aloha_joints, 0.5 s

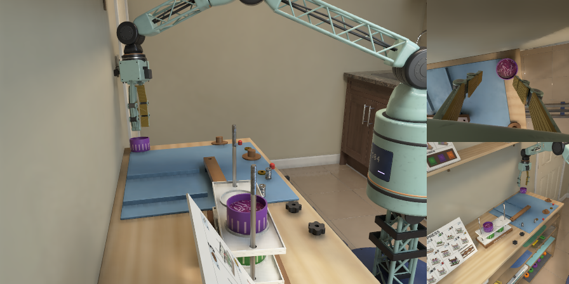R joints 17 60 53 9 70 -3, 1016 -253 124, -1 15 -99, -30 -94 -14, 96. Torso joints 155. Camera 957 1107 486, -16 -93 -32, -98 17 -3
[0.297, 1.054, 0.926, 0.150, 1.223, -0.053, 0.54, 0.155]

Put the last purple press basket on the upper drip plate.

[0.319, 1.098, 0.862, 0.150, 1.233, -0.100, 0.54, 0.155]
